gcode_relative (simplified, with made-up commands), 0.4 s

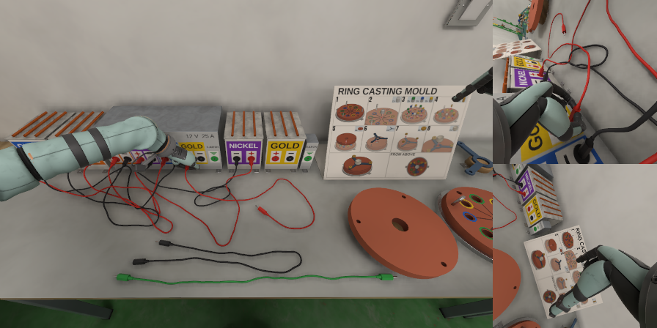R 470 -410 343, 11 -27 -96, 93 36 0, 61, tips 13 -11 103, 13 89 104, 5 37 63. L 614 195 48, 38 19 -91, 1 98 20, 2, tips 15 -29 90, 16 -49 92, 5 -38 52. Base. Head 0 34. Camera 184 -1 507, 70 0 -72, 0 -100 0

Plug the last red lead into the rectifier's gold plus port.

T1 G91 G1 X0.0 Y0.0 Z0.0 A0.0 B0.0 C0.0 S60.5
T2 G91 G1 X10.8 Y0.2 Z-0.5 A0.0 B0.0 C0.0 S0.0
